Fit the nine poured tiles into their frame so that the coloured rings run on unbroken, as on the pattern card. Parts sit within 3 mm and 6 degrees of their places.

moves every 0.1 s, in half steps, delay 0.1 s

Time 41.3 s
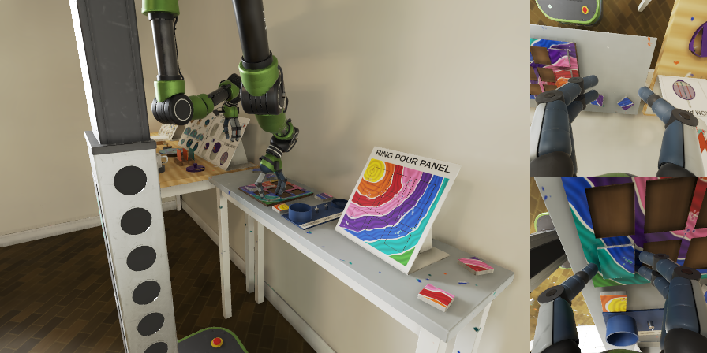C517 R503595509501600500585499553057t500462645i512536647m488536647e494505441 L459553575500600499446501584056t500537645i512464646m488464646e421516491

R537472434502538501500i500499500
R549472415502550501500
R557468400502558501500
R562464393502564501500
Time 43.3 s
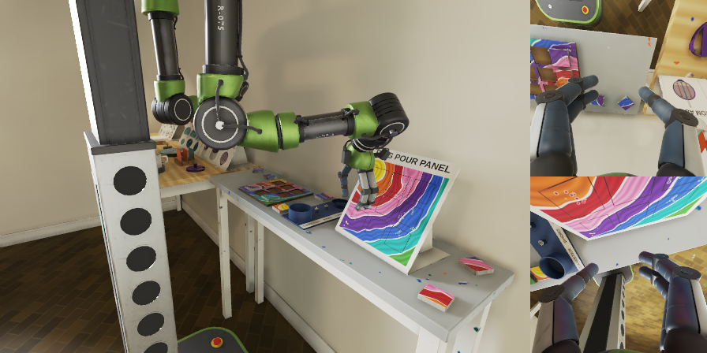C517 R557567420501600507522507403056t500463645i512536647m488536647e475516399 L459553575500600500446500584056t500537645i512464646m488464646e421516491

R577472392501572504500
R580472395501572504500
R585474398501572504500
R594478405500574506500
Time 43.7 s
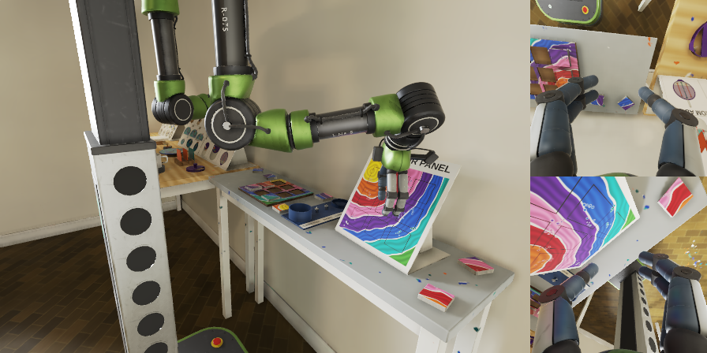C517 R571562402501600509478509403056t500463645i512536647m488536647e484516398 L459553575500600500446500584056t500537645i512464646m488464646e421516491

R603484416500576506500
R613492438500576506500
R622502464498574508500
R628512493498572508500
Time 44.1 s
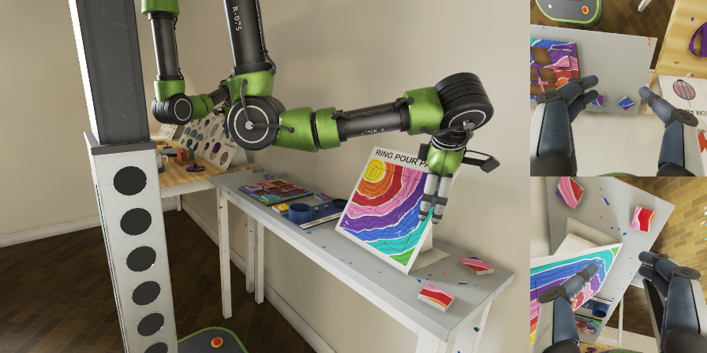C517 R589560388500600509437507423056t500463645i512536647m488536647e498515393 L459553575500600500446500584056t500537645i512464646m488464646e421516491

R628520518496568507500
R624522538494566505500
R619522549493562504500
R604520550493554502500
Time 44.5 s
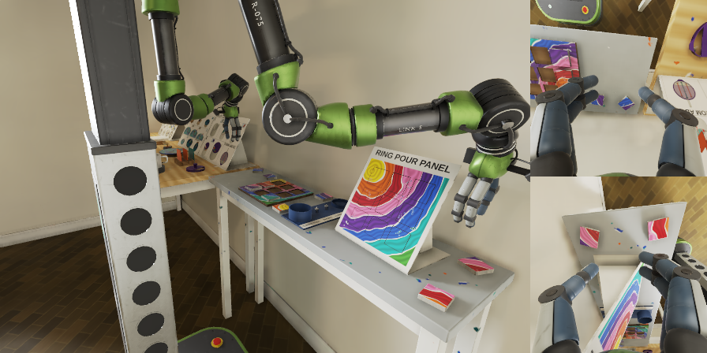C517 R611564390497600508411501455056t500463645i512536647m488536647e514511393 L459553575500600500446500584056t500537645i512464646m488464646e421516491

R583518544496542501500
R556518529496528501500
R529520515498514499500
R508518507
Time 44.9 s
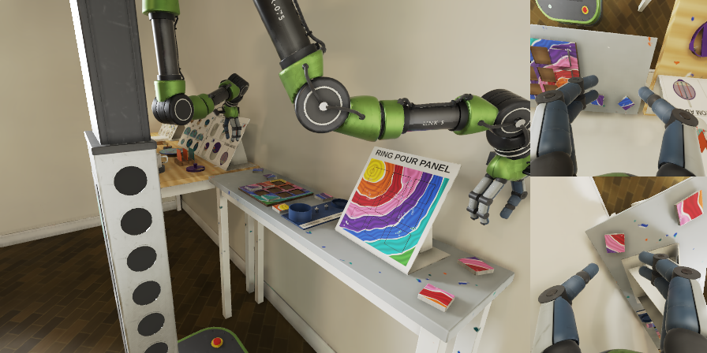C517 R625567397497600506403498478056t500463645i512536647m488536647e524506396 L459553575500600500446500584056t500537645i512464646m488464646e421516491

R499512502
R498506501
hold
R498500499
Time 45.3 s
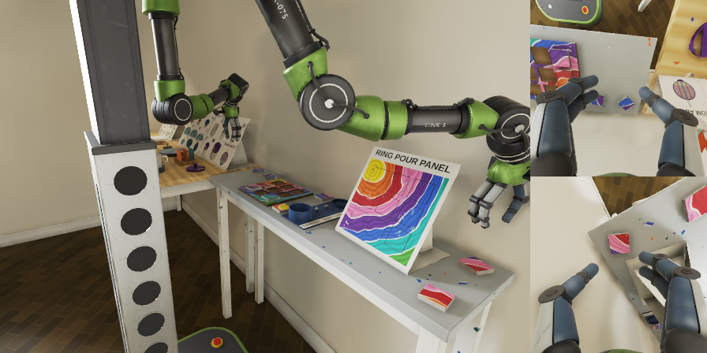C517 R626570398497600506402499479056t500463645i512536647m488536647e524506396 L459553575500600500446500584056t500537645i512464646m488464646e421516491

hold
hold
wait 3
R496496501
R495496503
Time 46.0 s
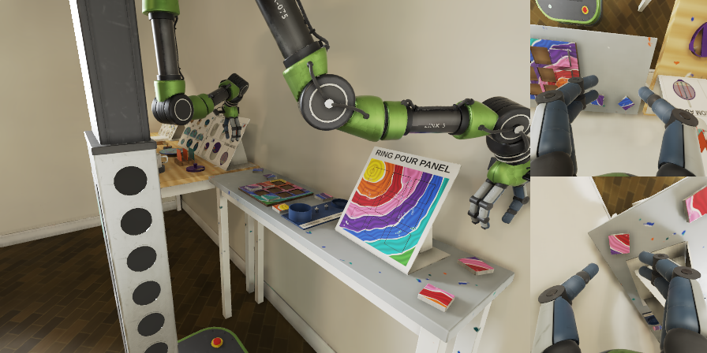C517 R626570397497600506402499479056t500463645i512536647m488536647e524506396 L459553575500600500446500584056t500537645i512464646m488464646e421516491

hold
hold
hold
R498500499
R498508499e502508501 L498508499e500508500
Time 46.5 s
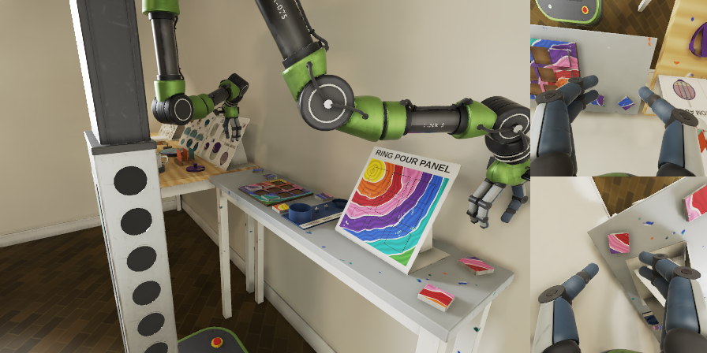C517 R626570398497600506402499479056t500463645i512536647m488536647e524506396 L459553575500600500446500584056t500537645i512464646m488464646e421516491

R498522499e502522501 L498522499e500524500
R498538499e502538501 L498540499e500540500
R498554499e502548501 L498556499e500548500
R498560499e502550501 L498562499e500552500
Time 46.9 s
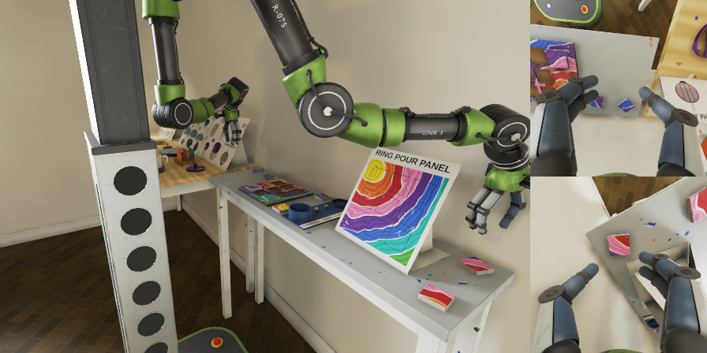C517 R626575398497600506402499479056t500463645i512536647m488536647e524509396 L459558575500600500446500584056t500537645i512464646m488464646e421520491

R498558499e502550501 L498560499e500552500
R498550499e502550501 L498550501e500552500
R498546499e502550501 L498548501e500550500
R496546499e502550501 L498548501e500550500
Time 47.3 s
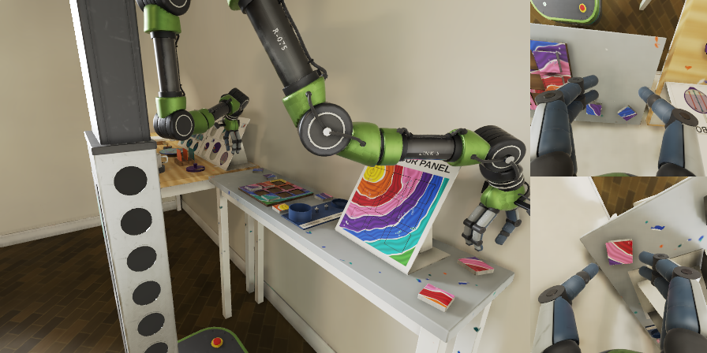C517 R626586398497600506402499479056t500463645i512536647m488536647e524521396 L459569575500600500446500584056t500537645i512464646m488464646e421531491

R496546501e502550501 L498548499e500550500
R498542501e500550500 L498542499e501550502
R498530499e500544500 L498530499e501544502
R498514499
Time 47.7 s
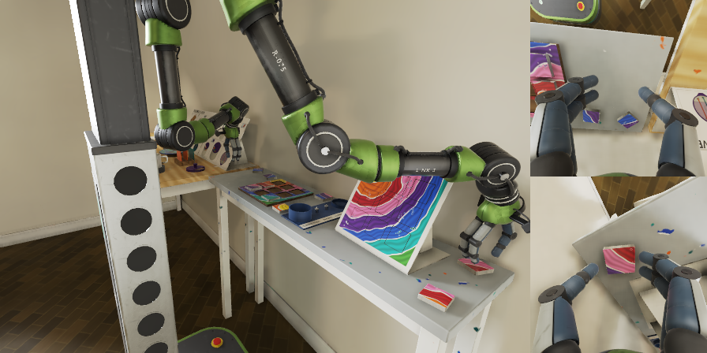C517 R626594398497600506402499479056t500463645i512536647m488536647e524530396 L459577575500600500446500584056t500537645i512464646m488464646e421540491

hold
hold
hold
hold
hold
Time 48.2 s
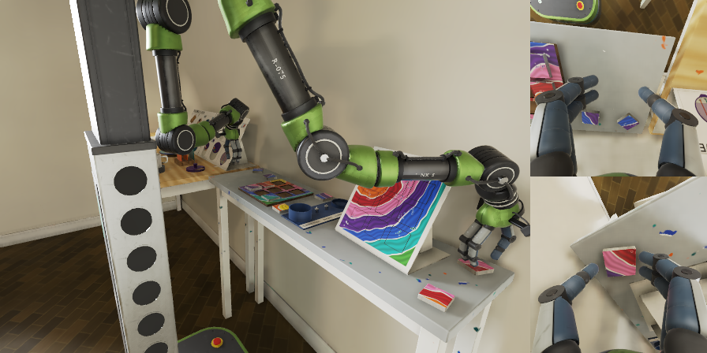C517 R626594398497600506402499479056t500463645i512536647m488536647e524531396 L459578575500600500446500584056t500537645i512464646m488464646e421541491

Rt500497501i500504500m500503500
hold
Rt500497500
hold
R496502501
R493510502
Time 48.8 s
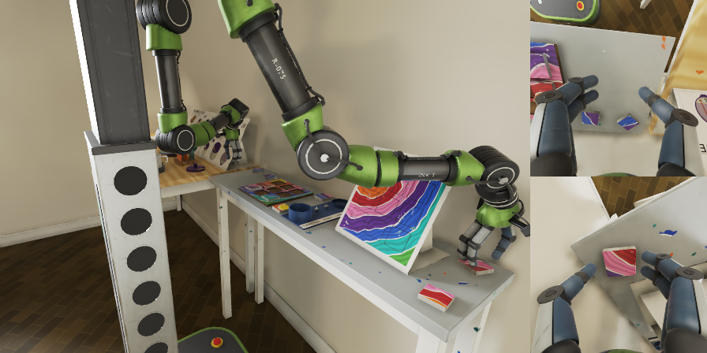C517 R626594398497600506402499479063t500460646i512539647m488539647e524531396 L459578575500600500446500584056t500537645i512464646m488464646e421541491

R491520503
R493526502
R496526501
R498520501
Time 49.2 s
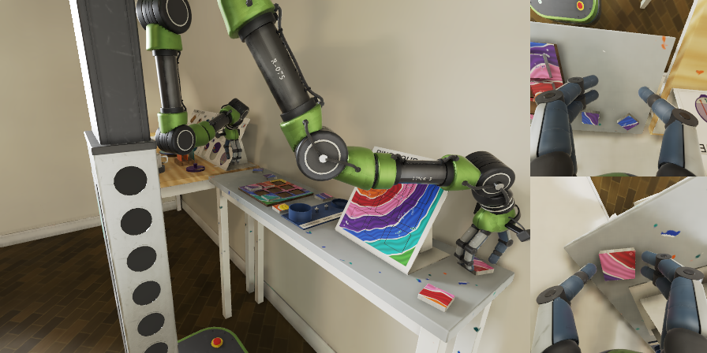C517 R625598398497600506402498479063t500459645i512539647m488539647e523531396 L459578575500600500446500584056t500537645i512464646m488464646e421541491

hold
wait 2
R498498499t500503500i500497500m500497500
Rt500505500i500495500m500495500
Rt500505500
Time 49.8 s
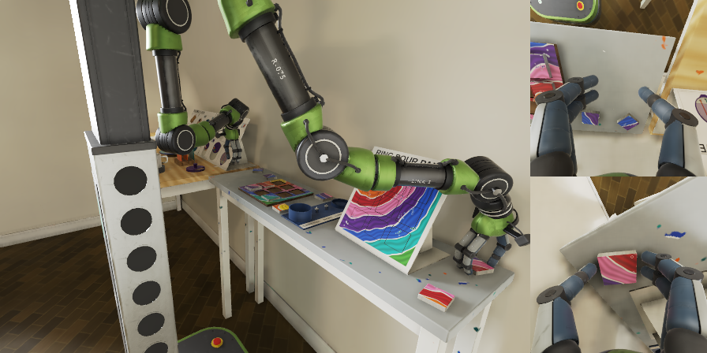C517 R625600398497600506402499479059t500461645i512538647m488537647e524531396 L459578575500600500446500584056t500537645i512464646m488464646e421541491

Rt500505500i500495500m500495500
Rt500505500i500495500m500495500
Rt500505500i500495500m500494500
Rt500501500i500494500m500494500
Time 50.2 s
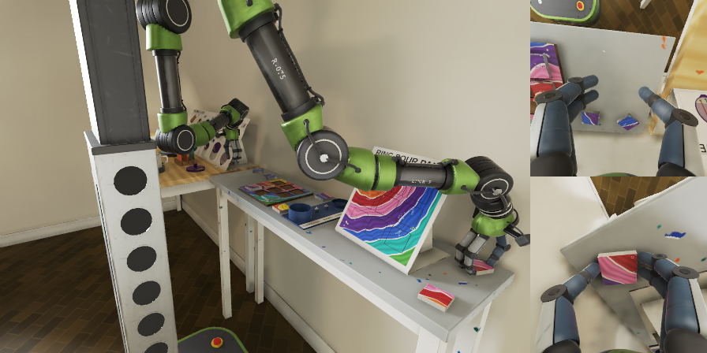C517 R625600398497600506402499479049t500466646i512533647m488532647e524531396 L459578575500600500446500584056t500537645i512464646m488464646e421541491

Rt500502499i500498499m500498499
Rt500506499i500496499m500496499
Rt500511498i500495499m500494499
Rt500512498i500493499m500492499
R498492499i500492499
R498486499m500491498
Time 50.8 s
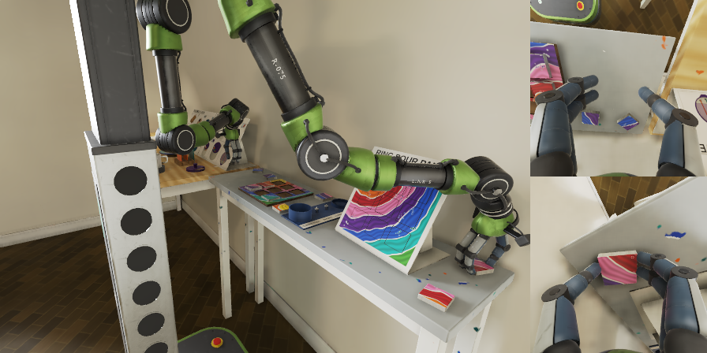C517 R625600398497600506402499479048t500467645i512532647m488532647e524531396 L459578575500600500446500584056t500537645i512464646m488464646e421541491

R493474496500498500500
R486462492500494500500
R462458474502482499500
R434462455504468495500
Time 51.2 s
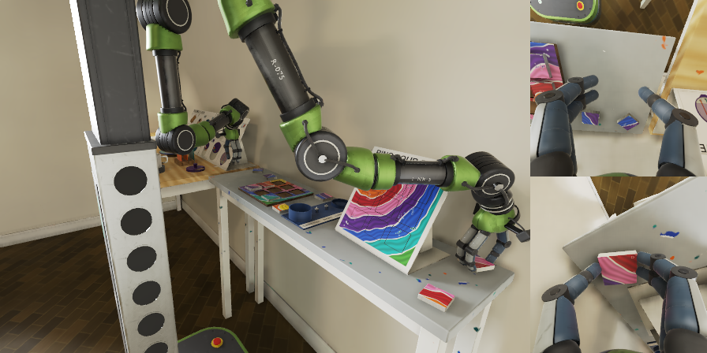C517 R624596397497600506403499477047t500467645i512532647m488532647e521532395 L459578575500600500446500584056t500537645i512464646m488464646e421541491

R403460435506452494500
R384452427507440492500
R370444431507432492500
R363444442505426489500
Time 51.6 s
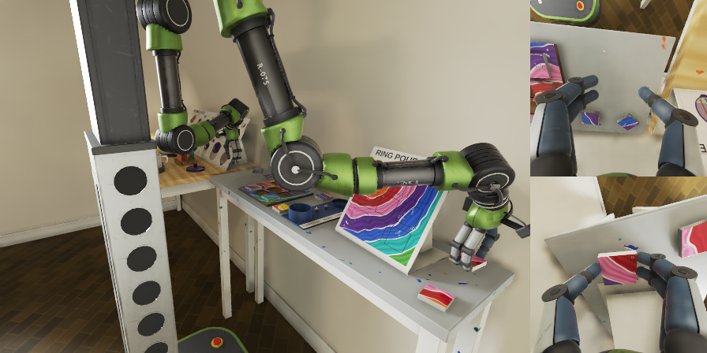C517 R610589388499600508411503454047t500467645i512532647m488532647e510537393 L459578575500600500446500584056t500537645i512464646m488464646e421541491

R358450473503422489500
R357458511503420490500
R366470557500420492500
R378482591498420491500
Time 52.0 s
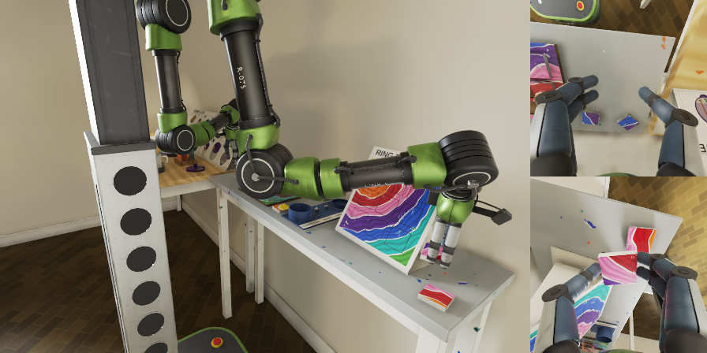C517 R582580384503599511447511416047t500467645i512532647m488532647e490541395 L459578575500600500446500584056t500537645i512464646m488464646e421541491

R392494616498422491500
R402500629498424493500
R411504636497428495500
R418506640497430495500
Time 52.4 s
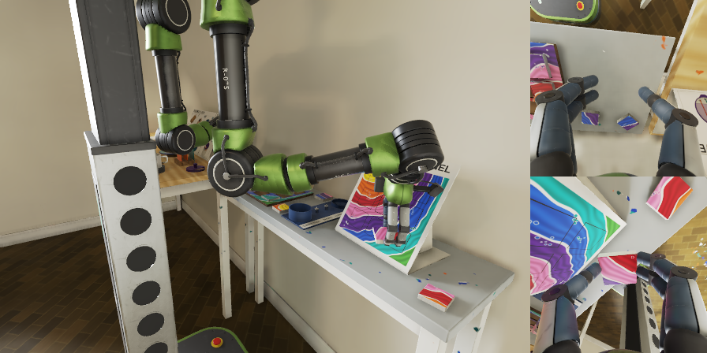C517 R564578404504599510491510401047t500467645i512532647m488532647e476541399 L459578575500600500446500584056t500537645i512464646m488464646e421541491

R423510642498430493500
R427510643500430494500
R429510646500430494500
R429508646500432494500
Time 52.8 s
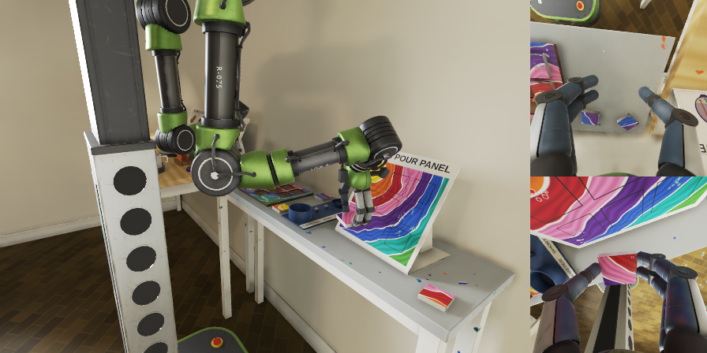C517 R551580429504599509533507406047t500467645i512532647m488532647e470540397 L459578575500600500446500584056t500537645i512464646m488464646e421541491

R431510646500432492500
R431510646500432492500
R432510647500432492500
R432508649500432492500
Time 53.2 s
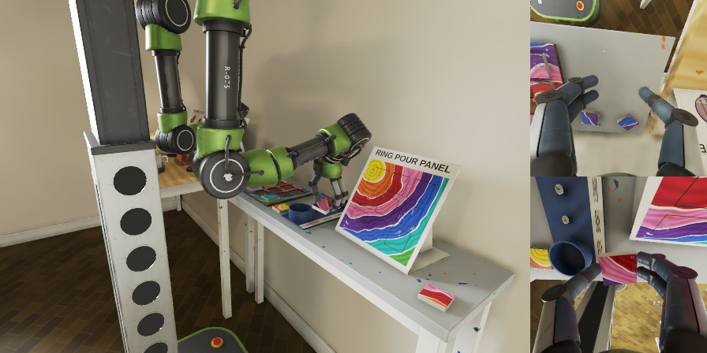C517 R539582455506599510569503428047t500467645i512532647m488532647e476541395 L459578575500600500446500584056t500537645i512464646m488464646e421541491

R434508649500432492500
R434508649502430492500
R434510649501430490500
R434510649501430490500
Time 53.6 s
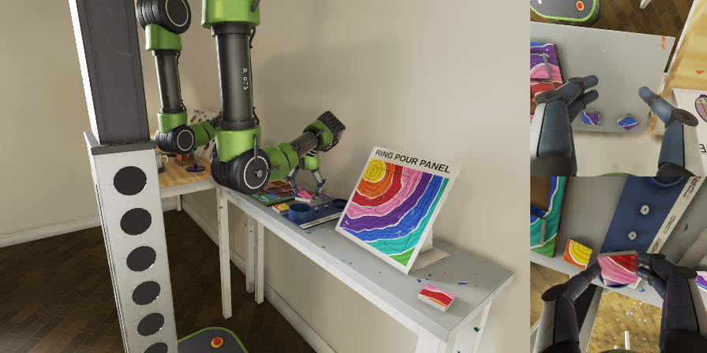C517 R528583481507599512593498462047t500467645i512532647m488532647e486541405 L459578575500600500446500584056t500537645i512464646m488464646e421541491

R434510649499428489500
R434510649499426489500
R434508649500424487500
R434506647500424487500
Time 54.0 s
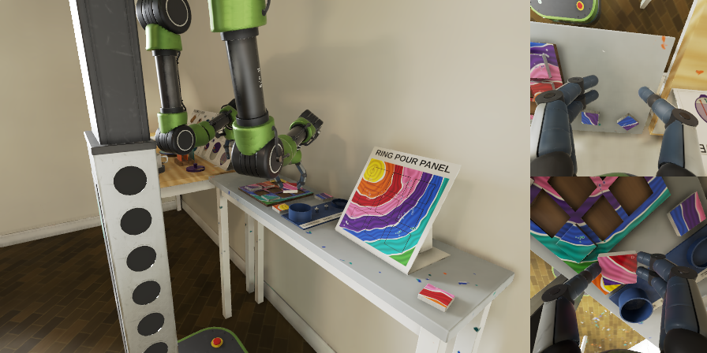C517 R517586508508599514599491506047t500467645i512532647m488532647e494536426 L459578575500600500446500584056t500537645i512464646m488464646e421541491

R440500634493426489500
R448496616485434493500
R465498579477454499500
R481502540472476504500
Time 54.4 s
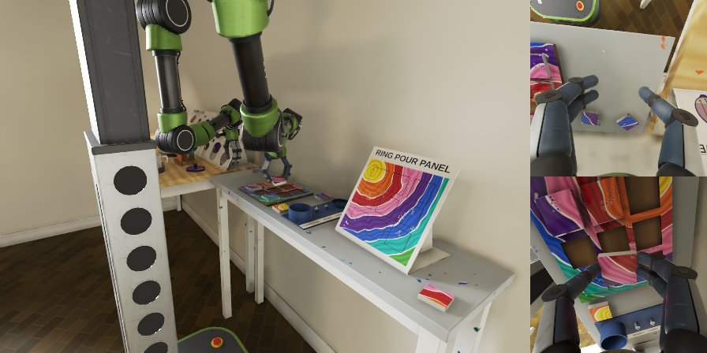C517 R508586529508599513589487544047t500467645i512532647m488532647e495527447 L459578575500600500446500584056t500537645i512464646m488464646e421541491

R495504511474494505500
R501502498480500504500
R499504496
R499508496496500501500
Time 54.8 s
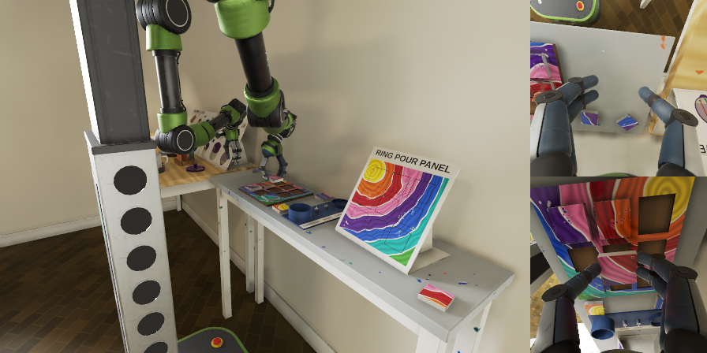C517 R506587534505600497584498554047t500467645i512532647m488532647e498513464 L459578575500600500446500584056t500537645i512464646m488464646e421541491

R499510496
R501506498
R499504498
hold
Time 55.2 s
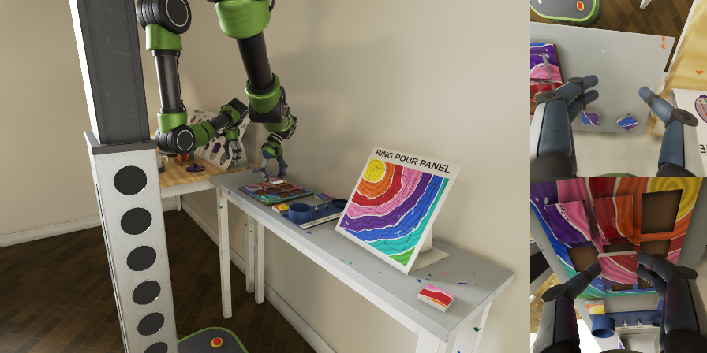C517 R506589534505600495584499554047t500467645i512532647m488532647e498512465 L459578575500600499446501584056t500537645i512464646m488464646e421541491

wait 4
L499498498
R501498496
hold
R502498494
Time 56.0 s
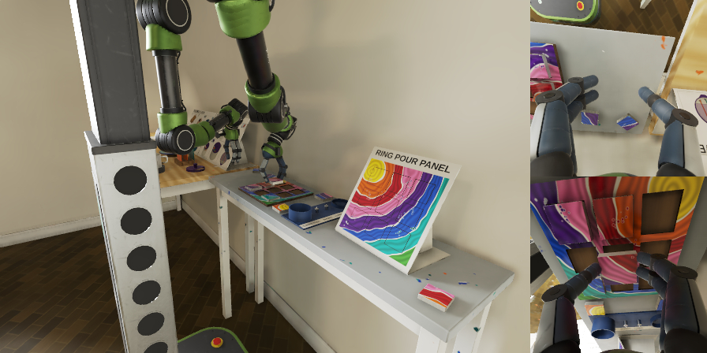C517 R506589534505600496584498554047t500467645i512532647m488532647e498512465 L459578575500600499446501584056t500537645i512464646m488464646e421541491

hold
hold
hold
hold
R499504498e501504502 L499506498e502508501
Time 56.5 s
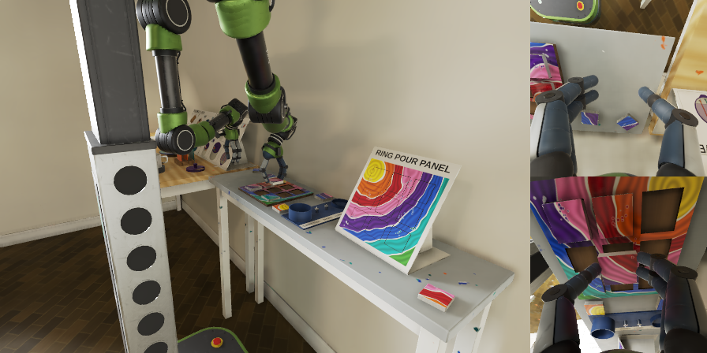C517 R506590534505600496584499554047t500467645i512532647m488532647e498512464 L459578575500600499446501584056t500537645i512464646m488464646e421541491

R499516498e501516502 L499518498e502520501
R499528498e501528502 L499528498e501532502
R501526498e501528502 L501526498e501532502
R501516498 L501514498
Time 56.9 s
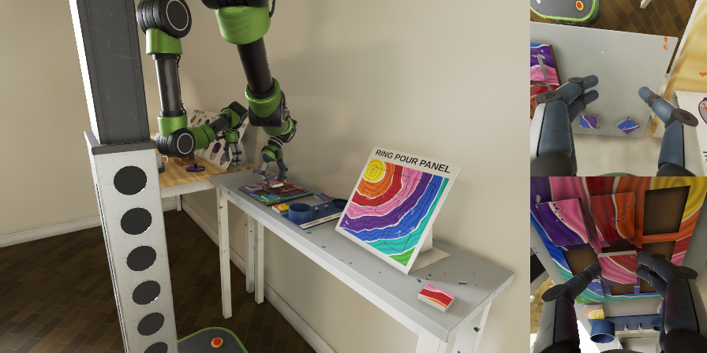C517 R506594534505600495584499554047t500467645i512532647m488532647e498516465 L458582575500600499446501584056t500537645i512464646m488464646e421545491

hold
hold
hold
R499504498501500498500
R501512498
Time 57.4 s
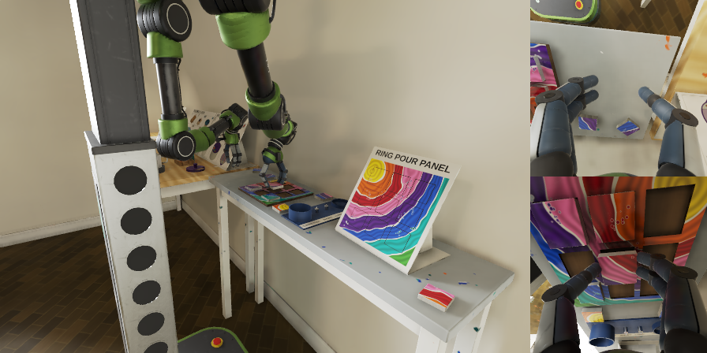C517 R506594534505600496584498554047t500467645i512532647m488532647e498517465 L459583575500600500446501584056t500537645i512464646m488464646e421546491

R501514498
R501514498501500498500
R499510498
R499506498
